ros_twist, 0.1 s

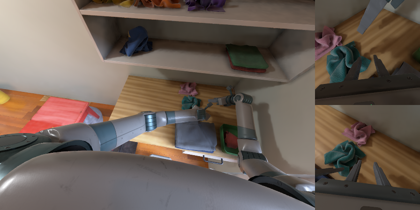R 693 -356 918, 51 27 -81, 44 -90 -3, 45. L 608 -287 858, 56 -34 -75, -55 -84 -3, 46. Base. Head 10 58. Camera 123 9 1642, 52 9 -85, 17 -98 0

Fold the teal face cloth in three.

right_twist: {linear: {x: 0.094, y: 0.080, z: -0.089}, angular: {x: 0.03, y: 0.01, z: 0.23}}
right_gripper: {position: 0.045}
left_twist: {linear: {x: 0.010, y: -0.011, z: -0.031}, angular: {x: 0.01, y: -0.05, z: -0.03}}
left_gripper: {position: 0.046}
cmd_vel: {linear: {x: 0.000, y: 0.000}, angular: {z: 0.00}}
head: {pan: 0.00, tilt: 0.00}
